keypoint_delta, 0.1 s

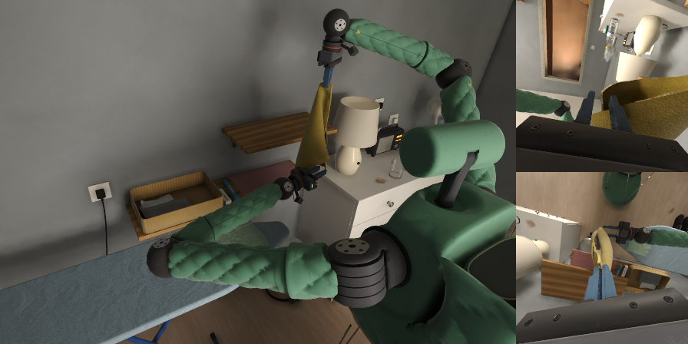R 269 364 1213, -1 100 0, -53 0 -85, 3. L 290 715 1170, 79 -5 61, -61 0 80, 27. Base. Camera 975, 2 53 85, 100 -4 0

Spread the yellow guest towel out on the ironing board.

R500500500497500496502500504 L500500500 B500500500
